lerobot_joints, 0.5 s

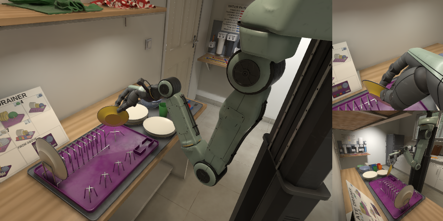R joints 34 1 142 11 -87 47, 526 -189 254, 62 30 -73, 48 -88 5, 0, tips 19 45 147, 31 63 149, 3 60 148, -14 52 67. Torso joints 697. Base. Camera 243 544 726, 9 -85 -52, -98 -16 9
{"j1.pos": 33.7, "j2.pos": 0.6, "j3.pos": 141.9, "j4.pos": 11.0, "j5.pos": -86.8, "j6.pos": 47.1, "grip.pos": 0, "thumb_x.pos": 19.0, "thumb_y.pos": 44.6, "thumb_z.pos": 147.1, "index_x.pos": 30.7, "index_y.pos": 62.9, "index_z.pos": 149.1, "middle_x.pos": 2.6, "middle_y.pos": 59.7, "middle_z.pos": 148.3, "ring_x.pos": -13.6, "ring_y.pos": 52.1, "ring_z.pos": 66.9, "t1.pos": 696.9, "forward.pos": 0.0, "left.pos": 0.0, "turn_left.pos": 0.0}

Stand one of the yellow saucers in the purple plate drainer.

{"j1.pos": 10.7, "j2.pos": 4.9, "j3.pos": 137.8, "j4.pos": -20.8, "j5.pos": -89.8, "j6.pos": 83.0, "grip.pos": 0, "thumb_x.pos": 18.8, "thumb_y.pos": 67.4, "thumb_z.pos": 138.1, "index_x.pos": 27.4, "index_y.pos": 49.4, "index_z.pos": 142.7, "middle_x.pos": 6.9, "middle_y.pos": 47.1, "middle_z.pos": 140.5, "ring_x.pos": -13.6, "ring_y.pos": 52.1, "ring_z.pos": 66.8, "t1.pos": 696.9, "forward.pos": 0.0, "left.pos": 0.0, "turn_left.pos": 0.0}
